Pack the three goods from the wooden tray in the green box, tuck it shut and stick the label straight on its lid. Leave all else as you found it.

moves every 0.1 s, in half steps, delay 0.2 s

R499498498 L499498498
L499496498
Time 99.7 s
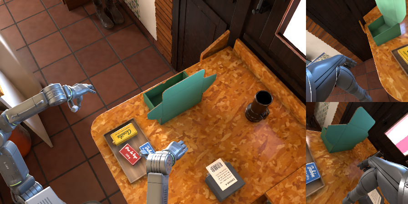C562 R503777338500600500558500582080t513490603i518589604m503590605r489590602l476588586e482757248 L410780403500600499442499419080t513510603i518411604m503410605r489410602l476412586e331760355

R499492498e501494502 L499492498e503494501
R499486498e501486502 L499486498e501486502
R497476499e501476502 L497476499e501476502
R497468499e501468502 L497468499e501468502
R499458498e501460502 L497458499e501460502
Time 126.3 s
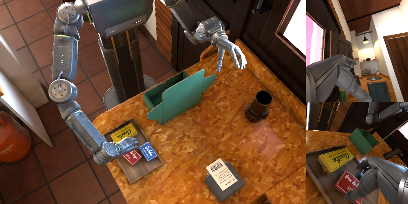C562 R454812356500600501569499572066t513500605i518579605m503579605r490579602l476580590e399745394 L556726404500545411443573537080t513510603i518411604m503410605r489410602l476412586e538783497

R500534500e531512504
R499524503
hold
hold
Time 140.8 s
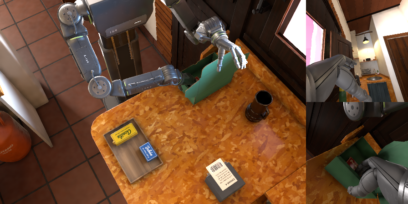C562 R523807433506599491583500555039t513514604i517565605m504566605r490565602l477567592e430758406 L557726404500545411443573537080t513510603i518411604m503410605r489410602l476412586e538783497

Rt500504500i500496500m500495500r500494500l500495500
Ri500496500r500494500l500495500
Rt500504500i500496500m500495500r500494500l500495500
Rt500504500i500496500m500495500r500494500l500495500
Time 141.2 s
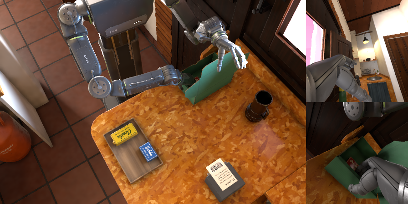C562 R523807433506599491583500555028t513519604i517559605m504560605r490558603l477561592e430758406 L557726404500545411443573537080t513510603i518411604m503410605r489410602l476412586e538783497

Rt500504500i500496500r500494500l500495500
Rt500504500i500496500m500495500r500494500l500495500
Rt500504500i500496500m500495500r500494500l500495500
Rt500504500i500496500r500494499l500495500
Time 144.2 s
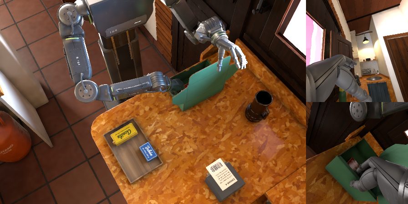C562 R509807424506599491583500555005t513527605i518546605m504545606r489545602l477543592e416758401 L557726404500545411443573537080t513510603i518411604m503410605r489410602l476412586e538783497

R423498454r500499500l500501500e426482487
R423498454e427480491
R428498457500502500500e432480493
R434498461
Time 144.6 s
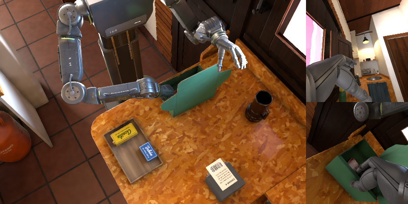C562 R497807417506599491584500554005t513527604i518546605m503545605r489545602l477543591e403756399 L557726404500545411443573537080t513510603i518411604m503410605r489410602l476412586e538783497

R442500467
R453500474
R466498482r500498499
R477498489
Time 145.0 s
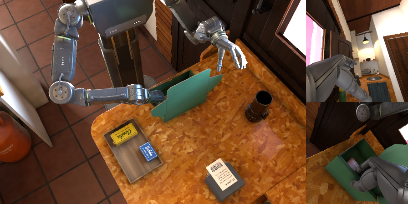C562 R486807410506599491584500554005t513527604i518546605m503545605r489545602l477544592e391753398 L556726404500545411443573537080t513510603i518411604m503410605r489410602l476412586e538783497

R487498494501500502500
Rt499507498i500496499m500496499
Rt500502500i500499500m500499500r501500500
Rt500499500i500501500m500501500r500501500l500501500
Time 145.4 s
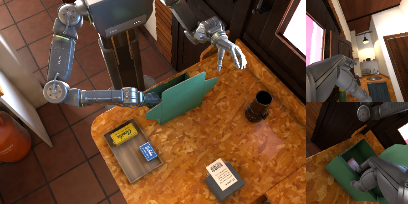C562 R483807408506599491584500554005t513527604i518546605m503545605r489544602l477544592e388752399 L556726404500545411443573537080t513510603i518411604m503410605r489410602l476412586e538783497

Rt500499500r500502500l500502500
Rt500498500i500502500m500502500r500502500l500503500
Rt500498500i500503500m500503500r500503500l500503500
Rt500495500i500507500m500508500r500507500l500506500
Rt500490500i500512500m500514500r500513500l500516500
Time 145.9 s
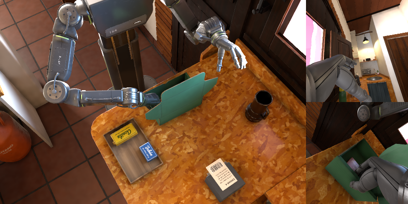C562 R482806407505599491584500554009t513525605i518547605m503547605r489546602l477546591e388752398 L556726404500545411443573537080t513510603i518411604m503410605r489410602l476412586e538783497

Rt500486500i500516500m500517500r500517500l499517501
Rt500483500i500518500m500519500r500519500l499520501
Rt500482500i500519500m500518500r500519500l500519498
Rt500486500i500515500m500515500r500516500l501515497
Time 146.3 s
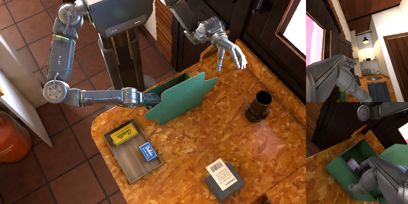C562 R482806407505599491584500554030t513516605i518559605m503560605r489558602l476560592e388752398 L556726404500545411443573537080t513510603i518411604m503410605r489410602l476412586e538783497

Rt500493500
hold
Rl500503499
hold
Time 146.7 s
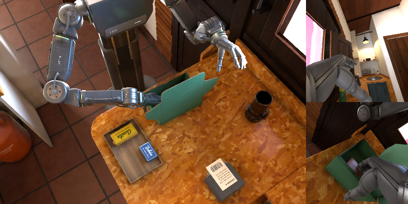C562 R482806407505599491584500554068t512498605i518579605m503579606r489579602l477578591e388752398 L556726404500545411443573537080t513510603i518411604m503410605r489410602l476412586e538783497

hold
hold
R496490501500508500500
R494476500502516499500
R489456497502530499500
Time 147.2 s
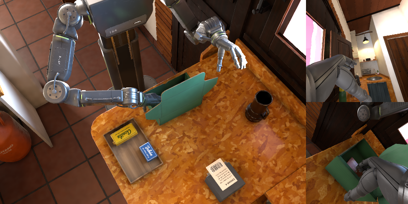C562 R482806407505599491584500554069t512498605i518580605m503580605r489580602l477581589e388752398 L556726404500545411443573537080t513510603i518411604m503410605r489410602l476412586e538783497

R478440492504544499500
R466432486504556499500
R451432481504564499500
R436442473504566499500
